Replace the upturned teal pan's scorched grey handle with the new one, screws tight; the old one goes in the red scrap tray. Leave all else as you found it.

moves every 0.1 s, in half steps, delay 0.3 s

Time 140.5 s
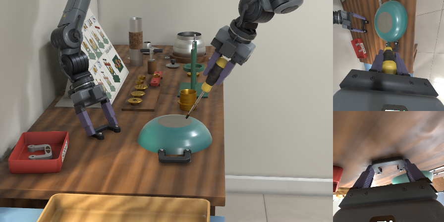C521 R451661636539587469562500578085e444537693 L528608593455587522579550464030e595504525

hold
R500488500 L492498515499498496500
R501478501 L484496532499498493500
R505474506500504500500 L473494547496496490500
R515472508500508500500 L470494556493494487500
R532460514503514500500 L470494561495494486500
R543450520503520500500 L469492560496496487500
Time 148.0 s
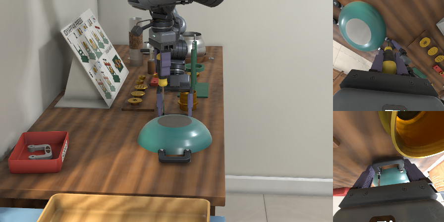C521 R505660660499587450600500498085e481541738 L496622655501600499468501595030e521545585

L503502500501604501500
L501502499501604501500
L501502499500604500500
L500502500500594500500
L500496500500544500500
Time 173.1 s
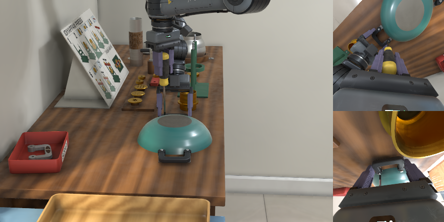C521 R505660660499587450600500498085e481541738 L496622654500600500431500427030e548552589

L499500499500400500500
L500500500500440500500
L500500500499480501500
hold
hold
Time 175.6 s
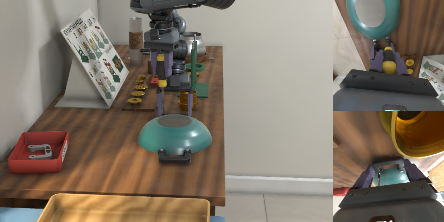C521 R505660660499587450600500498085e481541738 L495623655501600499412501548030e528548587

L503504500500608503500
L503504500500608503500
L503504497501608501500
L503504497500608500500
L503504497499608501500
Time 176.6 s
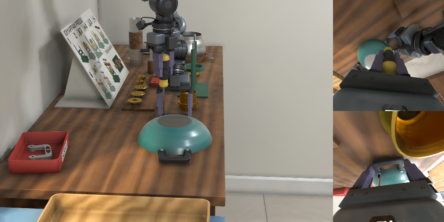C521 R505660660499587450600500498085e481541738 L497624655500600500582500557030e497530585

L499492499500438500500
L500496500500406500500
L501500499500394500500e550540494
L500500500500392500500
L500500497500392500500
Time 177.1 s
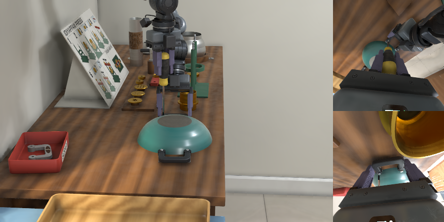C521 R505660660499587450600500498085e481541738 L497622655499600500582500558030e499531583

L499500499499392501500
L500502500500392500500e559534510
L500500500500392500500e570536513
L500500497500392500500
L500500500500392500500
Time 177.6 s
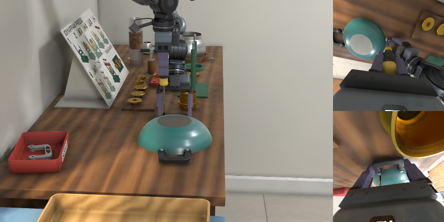C521 R505660660499587450600500498085e481541738 L496622655500600500491500600030e512541583

L499500501500392500500e579528522
L500500500500392500500
L503502497499392501500
L499500499499392501500
L500498500500394500500
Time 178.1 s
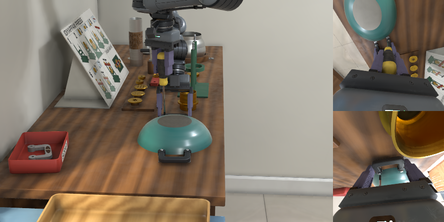C521 R505660660499587450600500498085e481541738 L496622654501600500410501543030e532549587

L500498500500394500500
R500502500 L500500500500392503500
L499500499500392503500
L500498500501394501500
L499498501500394500500
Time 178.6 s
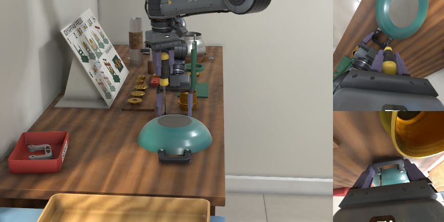C521 R505660660499587450600500498085e481541738 L496622654501600500418501443030e548552589

L499500501500392500500
L499500499500400500500
L500500497500438500500
hold
hold
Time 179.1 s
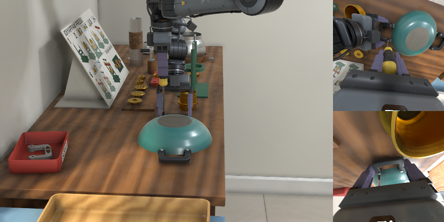C521 R505660660499587450600500498085e481542738 L496622654501600501507501400030e556553588

hold
L500502503499500501500
L501504504499498501500
L500508503500484500500
L500510500500478500500
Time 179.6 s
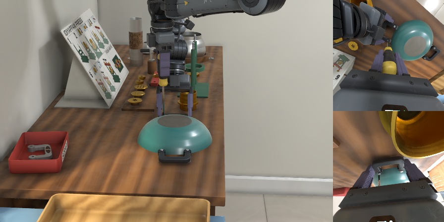C521 R505660660499587450600500498085e481541738 L496622654500600501524500403030e557553588

L500508500501522501500
L499506499501572501500
L500506500500594500500
L499506501500600500500
L500506500501602501500
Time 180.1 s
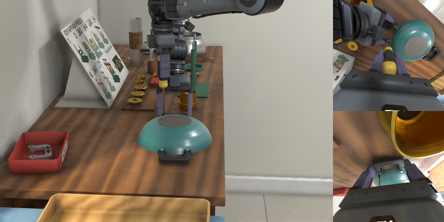C521 R505660660499587450600500498085e481541738 L496624654500600500517500401030e556553588

L500506500501600501500
L500506500500600503500e461496493
L500506500500600503500
L500506500500600503500
L499506501500600503500
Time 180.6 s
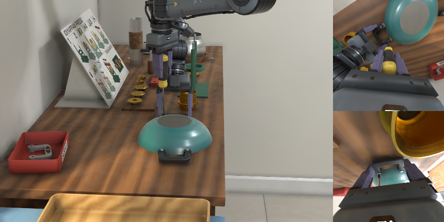C521 R505660660499587450600500498085e481541738 L496624654501600501431501428030e551553588

L499506501500602503500
L500506500501602501500e431486482
L500506500501600501500
L500506500501600501500
L500506500501602501500
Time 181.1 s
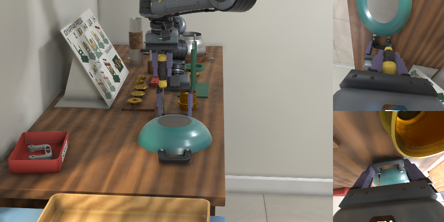C521 R505660660499587450600500498085e481541738 L496624655501600500401501515030e540551588

L501506499501602501500
L501506499501602501500
L503506497501602501500
L503504497500604500500
L503504497500598500500
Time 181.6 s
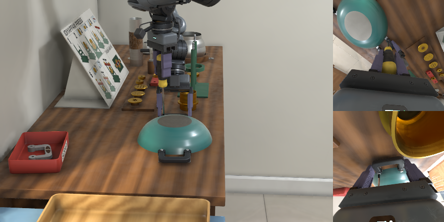C521 R505660660499587450600500498085e481541738 L496624655501600500453501588030e521545585

L501504499500562500500
hold
hold
L500504497501506501500
hold
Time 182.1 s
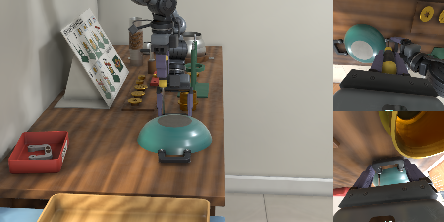C521 R505660660499587450600500498085e481542738 L496624655501600499523500597031e508538584

hold
L500496500499494501500
L500480500499480501500
L510476499500468500500
L526488498500462500500
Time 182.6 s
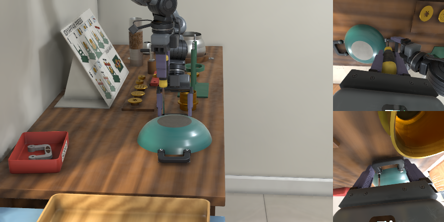C521 R505660660499587450600500497085e481542738 L496624655501600500523500597031e508538583

L548498499500462500500
L566500501500462500500
L566502501500462500500
L552502500500462500500
L530502499500444500500
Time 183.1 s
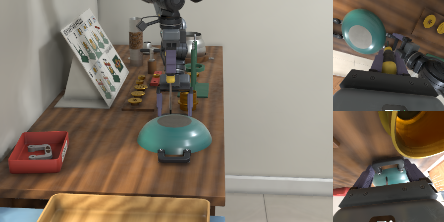C521 R505660660499587450600500498085e481542738 L504620655500600500491500600030e514542582

L511502500499416499500e565524505
L501500501500398500500e587526511
L501500501500392500500e611526510
L501500499500392500500
L503500497500392500500
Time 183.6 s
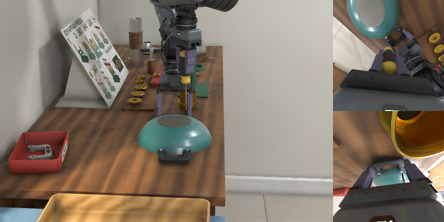C521 R505660660499587450600500498085e481541738 L513621655501600500436500577030e529548582

L499500499499392501500
L500500500500392500500
L500498500501392501500
L499500499500394503500
L500500500499394501500
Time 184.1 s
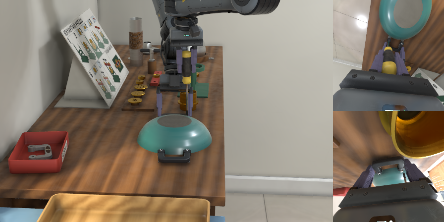C521 R505660660499587450600500498085e481541737 L514621655501600500401501483030e552552583

L500498500500392500500
L503500500501392501500
L500500500501392501500
L499500499500394500500
L501500501500394500500
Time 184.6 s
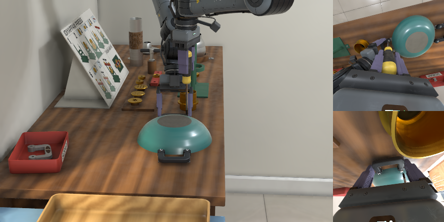C521 R505660660499587450600500498085e481541737 L514621655500600500465500406030e560552580

L501500501499392501500
L499498499499392501500
L500498497500394500500
L501500499500394500500
L501500501500420500500
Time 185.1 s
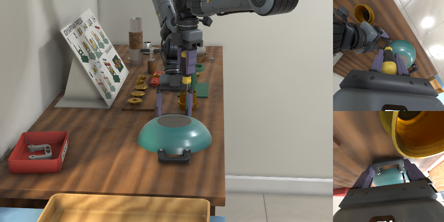C521 R505660661499587450600500498085e481541737 L514621655500600500563500422030e562551580

L501500501499466501500
L501500499499494501500
L499500499500500500500
hold
hold
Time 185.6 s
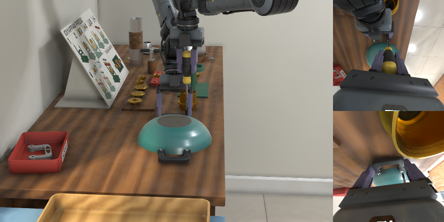C521 R505660661499587450600500498085e481541737 L514621655500600499598500478030e563552582

hold
L500504500
L500508500503490500500
L500512500503474500500
L500510500500502500500
L499506499500560500500
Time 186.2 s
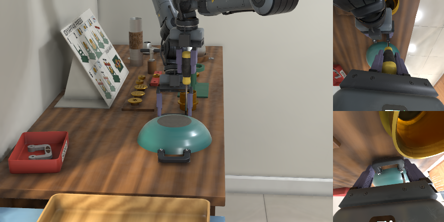C521 R505660661499587450600500498085e481541737 L514622655500600500598500479030e563552582

L499504499500594500500
L499504499501604501500
L497504500501606501500
L497504500501604501500
L497504500501604501500
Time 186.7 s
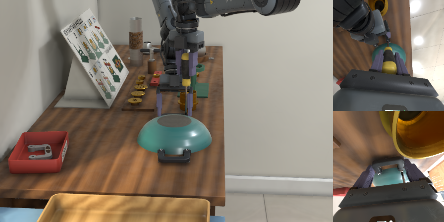C521 R505660661499587450600500498085e481541738 L514623654501600500581500442030e564551582

L497504500501606501500
L499504501500606500500
L499504501500606500500e470504501
L499504501501606501500
L499504501501606501500
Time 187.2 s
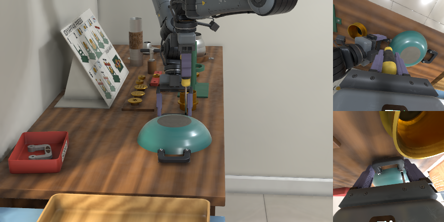C521 R505660661499587450600500498085e481541738 L513623654501600500495500400030e562551580

L500504503500606503500
L500504503501604501500
L499504501501606501500
L500504500501606501500
L501504501500606503500
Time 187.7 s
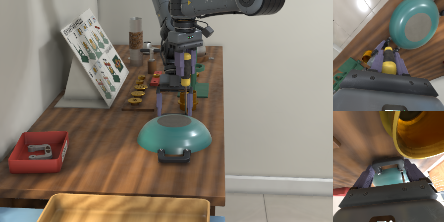C521 R505660661499587450600500498085e481541738 L513623655501600500414500450030e555552582

L501502501500606503500
L500502500501606501500e416484486
L500502500504606502500
L500502500503606500500
L501502501501604501500
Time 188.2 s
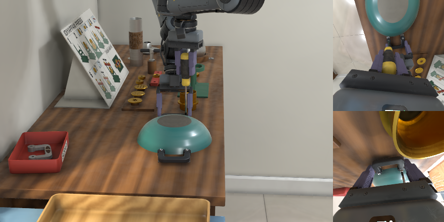C521 R505660661499587450600500498085e481541738 L513623656501600499411501545030e544552584

L503502500501606501500
L501502499503606500500
L501502499503606500500
L501502499501606501500
L501502499501604501500
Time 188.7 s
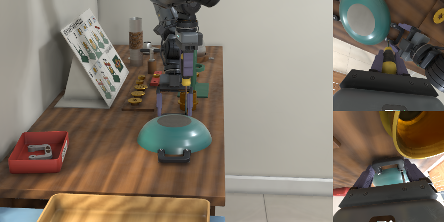C521 R505660661499587450600500498085e481541738 L514623656500600499490501600030e521545582

L501502499503604500500
L502502496501606501500
L502502496500604500500e470478506
L500498497500566500500
L500490497500508500500e507506493
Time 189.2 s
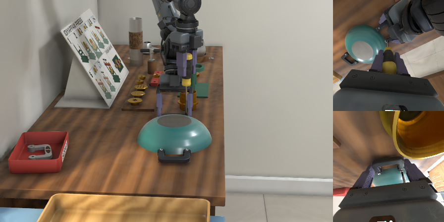C521 R505660661499587450600500498085e481541738 L514623655500600500578500562030e505535583

L500488500500454500500
L500494500500414500500e531522490
L500498500500396500500
L499500499500392500500
L501502499500392500500
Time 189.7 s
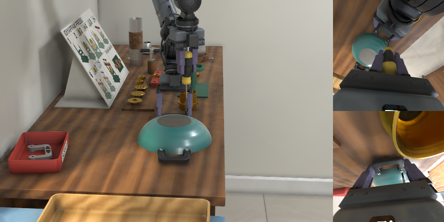C521 R505660661499587450600500498085e481541738 L514621655500600501586500551030e503534583

L501500499499392501500
L499500499499390501500
L499500499500392500500
L500500500500392500500e579532505
L500500500500392500500e599534511
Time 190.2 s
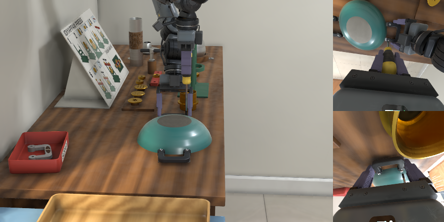C521 R505660661499587450600500498085e481541738 L514621655500600500500500600030e517543581

L500500500500392500500e617530513
L500500497499392501500
L503500497499392501500
L497498500500392503500
L500500500501392501500
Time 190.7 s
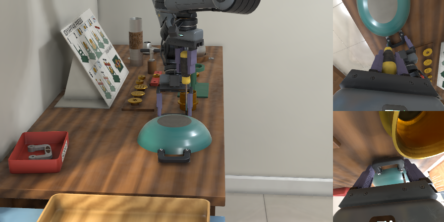C521 R505660661499587450600500498085e481541738 L514621655501600500414501550030e541551583

L500500500500392500500
L499498499500392500500
L500498500501394501500
L499500499501392501500
L500500500500392500500
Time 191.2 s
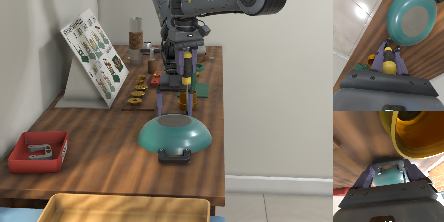C521 R505660661499587450600500498085e481541738 L514622655501600499413501450030e556552582

L500500500500394500500
L499500499499392501500
L499500499499420501500
L500498500500466500500
hold
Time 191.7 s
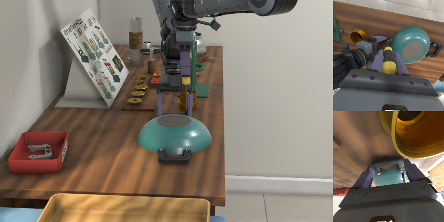C521 R505660661499587450600500498085e481541737 L513622654501600500499500400030e562552580

hold
hold
L501502499
L503506497500498503500
L503510497500484503500
L500512497500480500500
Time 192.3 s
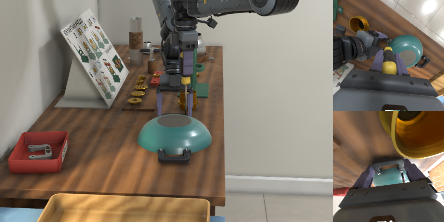C521 R505660661499587450600500498085e481541738 L513621654501600500524500403030e563552580

L500508500500524500500
L499504499500578500500
L497504500500602500500
L499504501500608500500
L497504500500608500500
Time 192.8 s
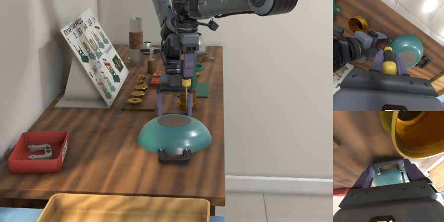C521 R505660661499587450600500498085e481541737 L514623654500600500515500401030e562551579

L500504500501608501500
L500504500501608501500e462502500
L499504501501608501500
L499504501500606500500
L500504503500608503500
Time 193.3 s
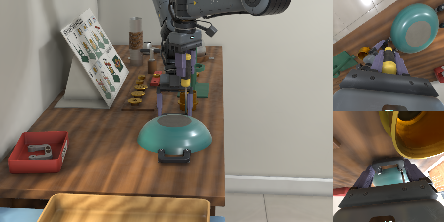C521 R505660661499587450600500498085e481541738 L513623654500600500424501435030e558552580

L501504501501608501500
L500504500501608501500
L501504501501608501500
L500504500501608501500e410480486
L500504500501608501500
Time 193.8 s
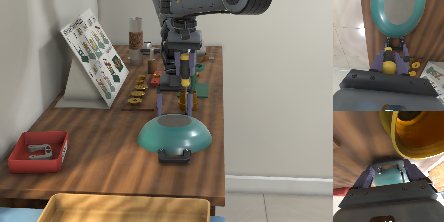C521 R505660661499587450600500498085e481541738 L513623655501600500404501529030e547552583

L500504500503608500500
L501504499503608500500
L503504500501608501500
L503504500501608501500
L503504500501608501500
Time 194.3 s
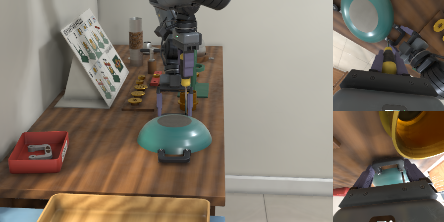C521 R505660661499587450600500498085e481541738 L513623655501600499475501597030e526547582

L503504497501608501500
L503504497500608500500
L502504496500606500500
L502502496500596500500e477482505
L500496497500548500500
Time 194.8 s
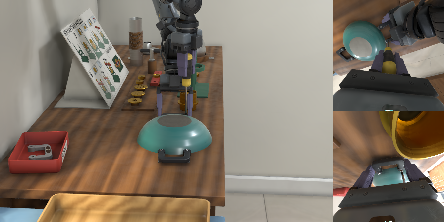C521 R505660661499587450600500498085e481542738 L514623655500600500570501572030e508538583

L501490499500488500500
L500490500500436500500
L500496500500406500500
L500500497500394500500
L500500497500392500500
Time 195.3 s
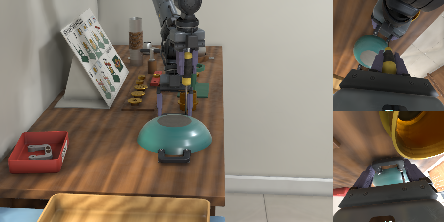C521 R505660661499587450600500498085e481542738 L514622655500600500591500541030e503534583

L500500500500392500500
L500500500500392500500
L500500497499392499500
L500500500500392500500e573530508
L499500501499392501500e586530510
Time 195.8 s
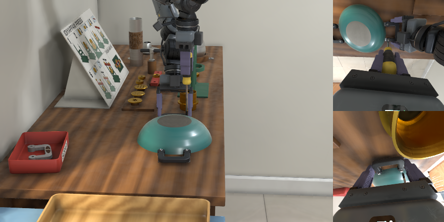C521 R505660661499587450600500498085e481542737 L514622655500600500513500599030e517543580

L500500500500392500500e611528510
L501500499500392500500
L503500497499392501500
L496498498499392501500
L499500499500392500500
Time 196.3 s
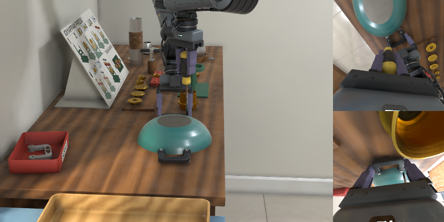C521 R505660661499587450600500498085e481542737 L514622655501600500421501561030e540551583

L500500500501392501500
L499498499500392503500
L500498500500394500500
L500500500500394500500
L499500499500392503500
